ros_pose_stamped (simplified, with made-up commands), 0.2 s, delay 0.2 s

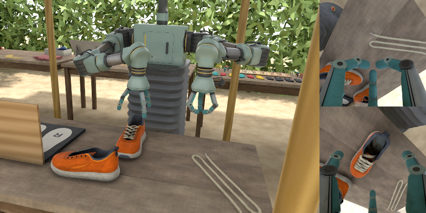R 446 -1 159, 0 -1 -100, -12 99 -1, 142, tips 0 -82 147, 71 41 147, -71 41 147. L 500 274 193, 0 -1 -100, 35 94 -1, 16, tips 0 16 133, 14 -8 133, -15 -8 133. Base. Camera 1478 314 535, -93 -19 -32, -22 97 5
right_pose: {position: {x: 0.4457, y: -0.0011, z: 0.1593}, orientation: {x: -0.062, y: 0.998, z: -0.003, w: 0.000}}
right_gripper: {position: 0.1421}
right_thumb: {thumb_x: 0.0000, thumb_y: -0.0818, thumb_z: 0.1468}
right_index: {index_x: 0.0711, index_y: 0.0410, index_z: 0.1467}
right_middle: {middle_x: -0.0707, middle_y: 0.0406, middle_z: 0.1467}
left_pose: {position: {x: 0.5002, y: 0.2736, z: 0.1928}, orientation: {x: -0.179, y: -0.984, z: 0.003, w: 0.000}}
left_gripper: {position: 0.0164}
left_thumb: {thumb_x: 0.0000, thumb_y: 0.0162, thumb_z: 0.1326}
left_index: {index_x: 0.0138, index_y: -0.0080, index_z: 0.1330}
left_middle: {middle_x: -0.0145, middle_y: -0.0078, middle_z: 0.1331}
base: {forward: 0.0000, left: 0.0000, turn_left: 0.000}

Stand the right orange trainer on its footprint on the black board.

right_pose: {position: {x: 0.4459, y: -0.0016, z: 0.1120}, orientation: {x: -0.062, y: 0.998, z: 0.001, w: 0.000}}
right_thumb: {thumb_x: 0.0000, thumb_y: -0.0825, thumb_z: 0.1466}
right_index: {index_x: 0.0711, index_y: 0.0409, index_z: 0.1467}
right_middle: {middle_x: -0.0706, middle_y: 0.0407, middle_z: 0.1466}
left_pose: {position: {x: 0.4998, y: 0.2744, z: 0.1923}, orientation: {x: -0.178, y: -0.984, z: 0.004, w: 0.000}}
left_thumb: {thumb_x: 0.0000, thumb_y: 0.0162, thumb_z: 0.1328}
left_index: {index_x: 0.0141, index_y: -0.0081, index_z: 0.1323}
left_middle: {middle_x: -0.0143, middle_y: -0.0076, middle_z: 0.1329}
base: {forward: -0.0002, left: 0.0000, turn_left: 0.000}
